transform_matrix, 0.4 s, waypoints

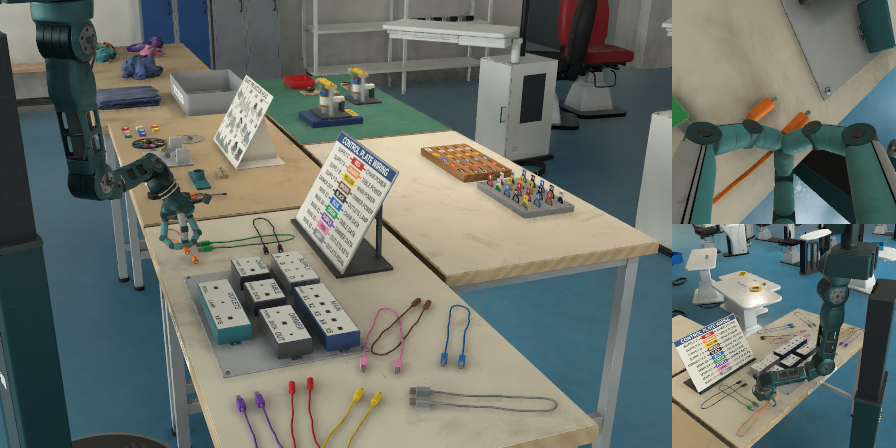R 348 54 863, -13 -55 -82, -94 -19 28, 1, tips 0 -10 136, 6 3 133, -9 5 136. Base. Camera -503 -1805 1744, 55 75 -37, 81 -59 0
matrix: 0.313 -0.941 -0.129 0.348 -0.810 -0.193 -0.554 0.054 0.497 0.278 -0.822 0.863; gripper: 0.001; thumb: 0.000 -0.010 0.136; index: 0.006 0.003 0.133; middle: -0.009 0.005 0.136
base: 0.000 0.000 0.000

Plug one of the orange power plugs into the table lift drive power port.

matrix: -0.056 -0.970 -0.237 0.391 -0.878 0.161 -0.451 -0.021 0.475 0.183 -0.861 0.890; gripper: 0.000; thumb: 0.000 -0.005 0.133; index: 0.003 0.002 0.132; middle: -0.002 0.001 0.131
